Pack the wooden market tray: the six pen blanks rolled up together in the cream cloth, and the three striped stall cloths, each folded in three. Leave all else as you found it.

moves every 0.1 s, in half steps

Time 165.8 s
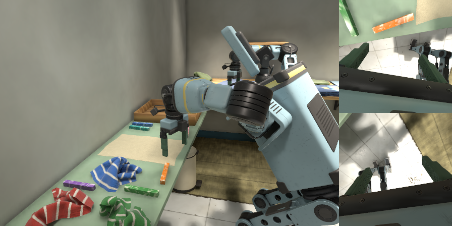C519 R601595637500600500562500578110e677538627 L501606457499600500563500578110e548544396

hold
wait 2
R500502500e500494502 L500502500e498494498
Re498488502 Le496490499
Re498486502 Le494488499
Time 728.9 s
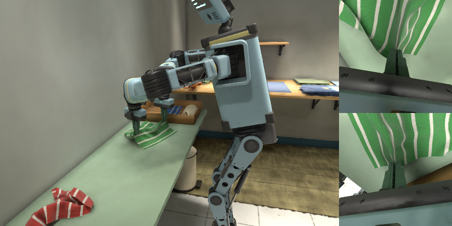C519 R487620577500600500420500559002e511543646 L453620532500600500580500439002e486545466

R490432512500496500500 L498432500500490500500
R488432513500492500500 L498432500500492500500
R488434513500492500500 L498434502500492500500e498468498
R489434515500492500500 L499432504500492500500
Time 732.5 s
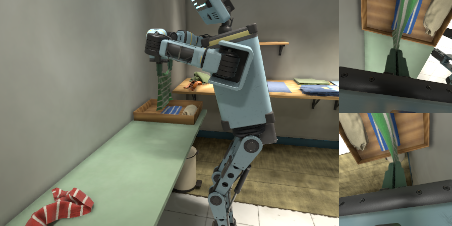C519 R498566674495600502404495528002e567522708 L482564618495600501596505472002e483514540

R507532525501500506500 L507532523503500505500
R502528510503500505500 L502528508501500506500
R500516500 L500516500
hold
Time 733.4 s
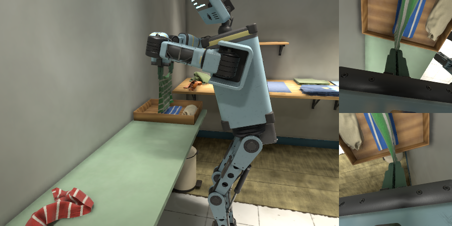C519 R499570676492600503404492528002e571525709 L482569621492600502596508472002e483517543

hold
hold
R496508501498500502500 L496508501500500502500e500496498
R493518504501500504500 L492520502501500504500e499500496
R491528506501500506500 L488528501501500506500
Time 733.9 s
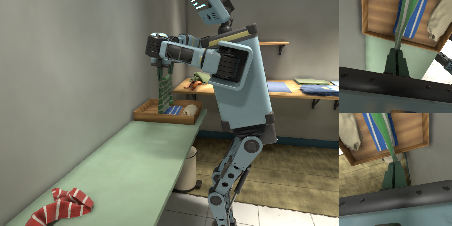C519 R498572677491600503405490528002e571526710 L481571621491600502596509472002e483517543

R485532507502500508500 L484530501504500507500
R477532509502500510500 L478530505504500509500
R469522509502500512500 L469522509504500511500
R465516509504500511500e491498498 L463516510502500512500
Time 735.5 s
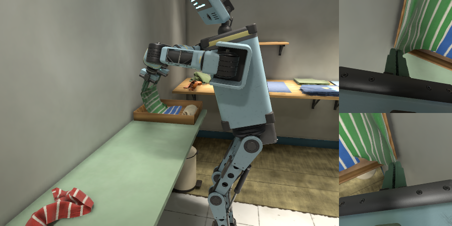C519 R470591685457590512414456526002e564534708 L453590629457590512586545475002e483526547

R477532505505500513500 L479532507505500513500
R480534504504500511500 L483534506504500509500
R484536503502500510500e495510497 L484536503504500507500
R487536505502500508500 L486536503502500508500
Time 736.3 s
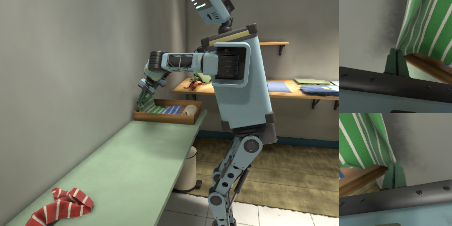C519 R463607688445582516421443523002e562542707 L446605631445582516579557477002e485536549

R494520501 L494520501501500504500
R496508501500500502500 L498508500
hold
hold
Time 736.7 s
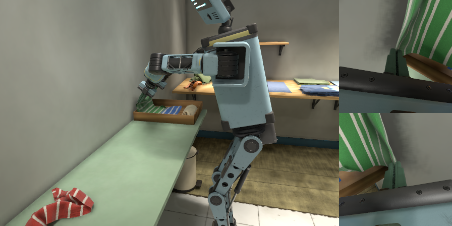C519 R462609688444581516422441523002e561543706 L445608631444581516578558477002e485538550

L500500500
hold
R500502500
R502508500 L502506500
R506516499 L504514499
R512518491500500498500 L510518498
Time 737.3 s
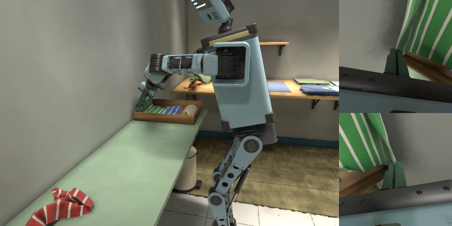C519 R462611687444581516422441523002e561544706 L446610631444581516578558477002e485539550

R521516483499500496500 L516516497500500498500e498500500
R526512480499500494500 L521512493499500496500e498494498
R530512475498500492500 L527508490499500494500
R525510472498500492500 L529506490499500494500
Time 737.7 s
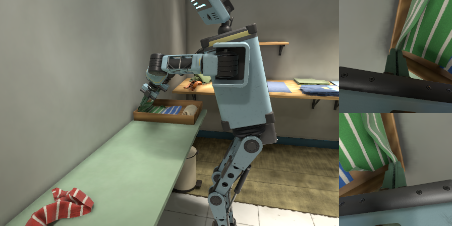C519 R468614683447583516420445523002e563545707 L450612629446583516579556477002e484538549

R522518471498500490500 L529512492496500493500
R518520468496500491500 L527514492496500493500
R516522470496500493500 L525516493498500492500
R515524474498500492500 L523520493499500494500
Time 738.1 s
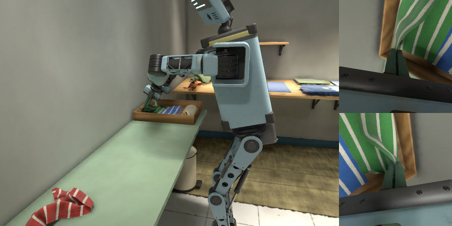C519 R472618676453587514417451525002e561546706 L456615628451586514582551476002e484540548

R512530479498500492500e484504493 L523520493499500494500
R508534482496500493500 L521522493499500494500
R507536486497500495500 L517524494499500494500
R508538490499500494500 L517526494497500497500
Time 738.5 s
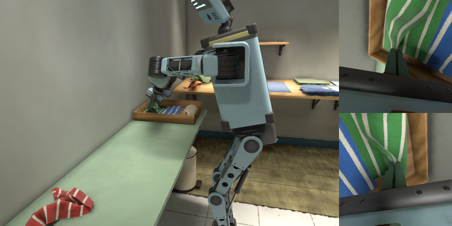C519 R474626672457590512414456526002e558548704 L461620626454588514584548476002e484542548

R507536494 L515526495497500497500
R503528497500500498500 L510520498499500496500
R502520498500500498500 L506514499
R500510500 L504508499
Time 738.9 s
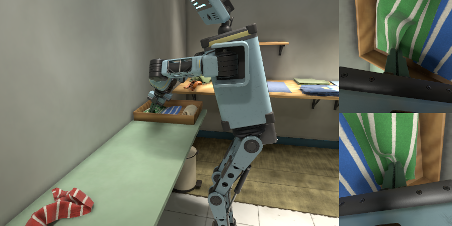C519 R475632672459591512413458526002e556551703 L463625626456589512586545475002e484545548

hold
hold
hold
hold
hold
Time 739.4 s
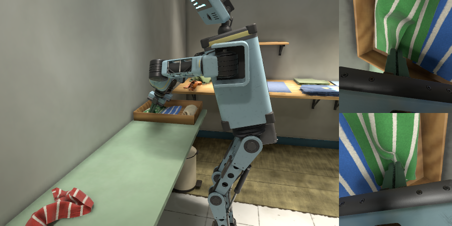C519 R475632672460591512413458526002e556551703 L463625626456589513586545475002e484545548

R508500498 L502500500
R514500499 L506500499
R519502504 L508500498500500502500
R522502508 L510502498
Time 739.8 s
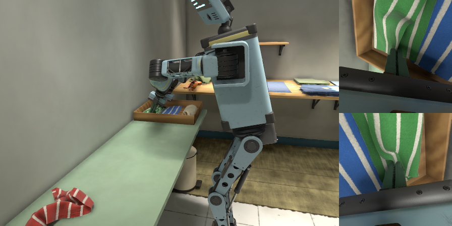C519 R479633672460591512413458526002e558551704 L465625625456589513585546475002e484545548

R518502517 L510504498500500502500e501494504
R513502522 L510504500500500502500
R512502526 L509502504501500504500
R514502526 L509502504
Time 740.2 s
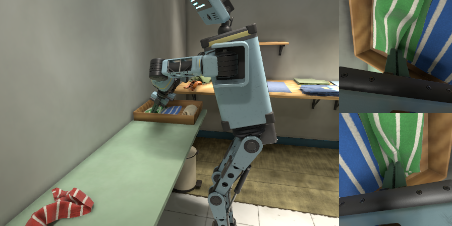C519 R482633677460591512413458526002e563551706 L467626626454588513584548476002e485545549

R514502528 L509502506500500502500
R512500526 L510502508
R512500526 L508502509500500502500
R511500524 L506502509
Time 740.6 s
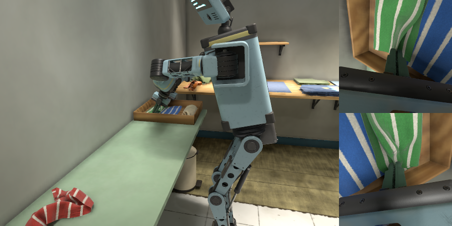C519 R485633683460591512413458526002e568550708 L469626627453587513584549476002e486545551

R508502521 L504502507500500502500
R505502515 L503500505
L503500503
hold
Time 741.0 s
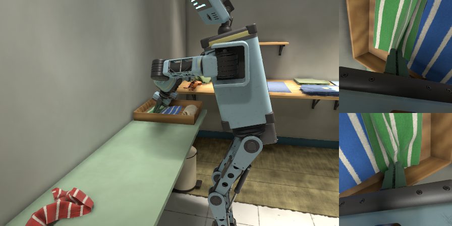C519 R486633685460591512413458526002e570549709 L469626628452587514583550476002e487546552

hold
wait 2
R498488500 L498490498
R498476498e500484502 L494480499500500498500
R495466497500500502500 L491470498499500496500
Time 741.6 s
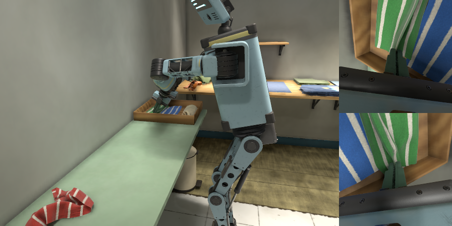C519 R485631685459591512413458526002e570548709 L469624628453587514583549475002e486544551

R493460497 L489466496499500496500
R493458497 L489464496499500496500
R491454498 L487462499499500496500
R490456500 L487462499499500496500
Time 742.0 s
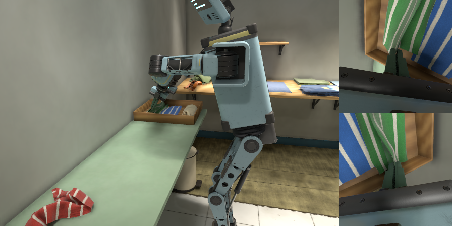C519 R484621684459590512413457526002e571544710 L466616628455588513585547475002e484540549

R488458501 L487462499499500496500
R485456499 L487462499497500497500
R487456499 L487464499e498474498
R487458499 L486462501500500498500
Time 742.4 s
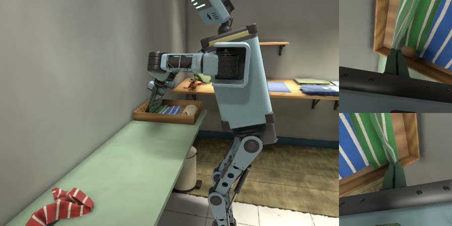C519 R481612684459590512413457526002e570541710 L464608627457590512586544475002e483535547

R487458499500500498500 L488462501499500496500
R485456499e489478498 L485462499499500496500
R484458499 L485464499499500496500
R484460499500500498500 L484464499
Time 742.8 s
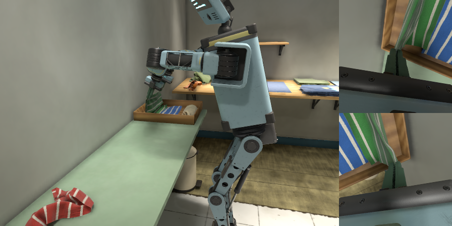C519 R478602684460591512413458526002e568537709 L461599627460591512587542474002e483531546

R482460500499500496500 L482464500500500498500
R482460502499500496500 L482464500499498496500
R482460500499500496500 L484464501
R485470499 L488472501500500498500
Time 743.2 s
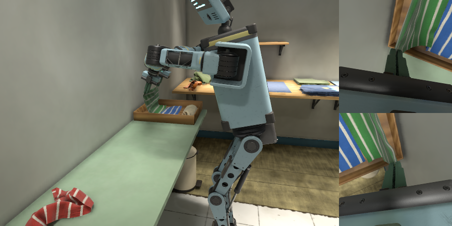C519 R474593684462592511412461526002e565534708 L457591627462592511588540475002e483528545

R490480500 L490482500
R494490501 L494492499
R498496500
hold
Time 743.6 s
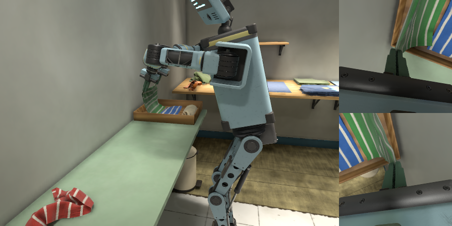C519 R472590684462592511412461526002e564534708 L455589627462592511588539474002e483527545

hold
hold
hold
hold
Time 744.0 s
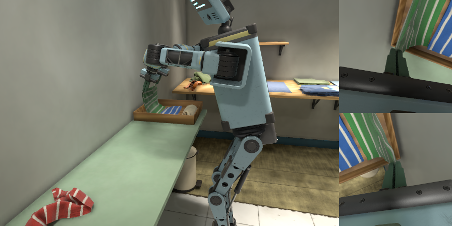C519 R472590684462592511412461526002e564534708 L455589627462592511588539474002e483527545

hold
hold
R494508501500500502500 L495508503500500502500
R489516504501500506500 L489516504501500506500
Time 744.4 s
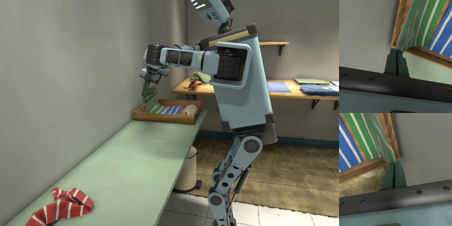C519 R472591684462592511412460526002e563534708 L455590627462592511588540475002e483527545

R481522506502500510500 L483524506502500510500
R477526509505500513500 L479526508503500514500e504508507
R479530507505500513500 L477528509505500513500e504508507
R479530507503500514500 L479530507505500513500
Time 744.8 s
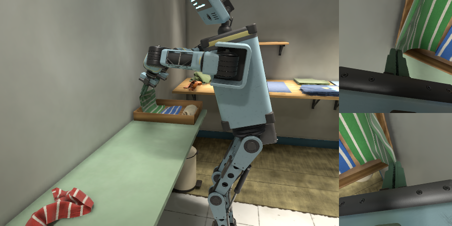C519 R467597686454588514416452525002e563537707 L451595629454588513584548476002e483530547

R481532506502500512500 L483534506504500511500
R484534503502500510500 L487536505502502510500
R486534503502500510500e495510497 L487534505502500510500
R488534502502500508500 L488534502504500507500
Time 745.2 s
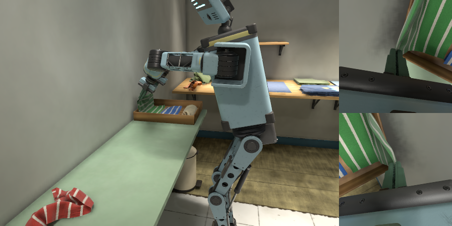C519 R464604687448584515420445524002e562540707 L447603630447584515580555476002e484534549

R488534502502500508500 L492536502504500507500
R490536502501500506500 L496536501501500506500
R500532500501500504500 L508530498
R512524498 L517522494
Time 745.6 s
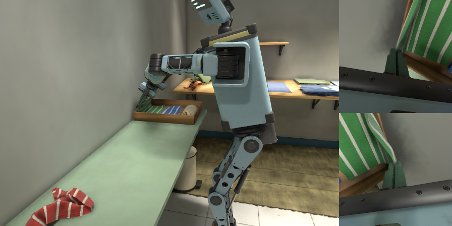C519 R462612687444581516422442523002e561544706 L447610630444581516578558477002e485539549

R525518495500500500500 L529516490500500498500
R533510491500500498500 L534510489
R534512489 L535510491500500498500e497494497
R533514491500500498500 L533514491
